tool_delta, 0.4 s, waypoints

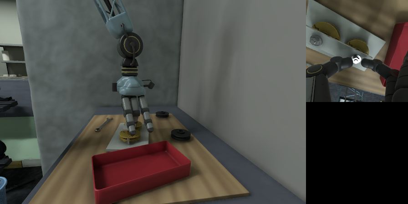R -85 196 547, 0 100 1, 44 1 -90, 18, tips 0 -22 158, 30 122 159, 0 20 161, -30 122 159. Camera 299, 1 21 98, 100 -2 0

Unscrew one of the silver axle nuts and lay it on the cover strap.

R498499500500500606500t500500500i500503497m500500500r500504496
